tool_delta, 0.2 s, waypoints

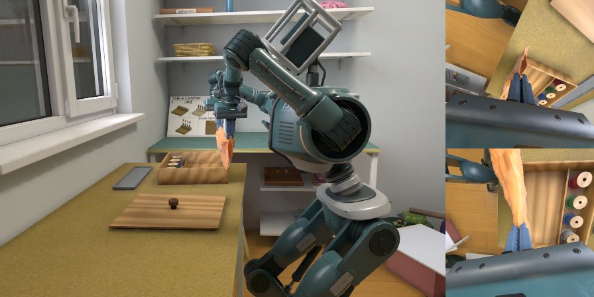R -15 216 1489, 4 98 -20, -98 0 -22, 2. L 21 219 1301, -5 98 20, -98 -1 -21, 3. Base. Camera 410, 0 20 98, 100 2 0

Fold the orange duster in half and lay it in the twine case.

R500500500500500500502 L500500500500500500503 B500499497
